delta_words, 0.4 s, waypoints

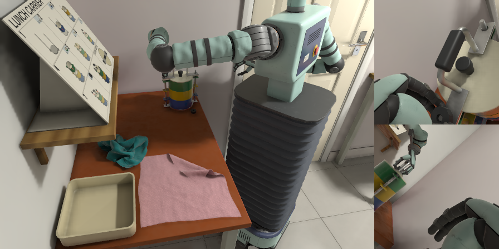R 284 633 1354, -72 70 6, -69 -72 6, 22, tips 13 22 105, 18 56 106, 4 56 105. L -101 563 1177, -3 98 -22, -9 -22 -97, 21, tips 14 -23 104, 18 -57 105, 4 -57 105. Base. Camera 753, 1 59 80, 100 -1 0

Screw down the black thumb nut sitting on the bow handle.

R right 0 tipaway 0 close 1t500500500i499500499m500500500 L left 1 ccw 6 open 1t500502500i500499500m500499500 B500500499
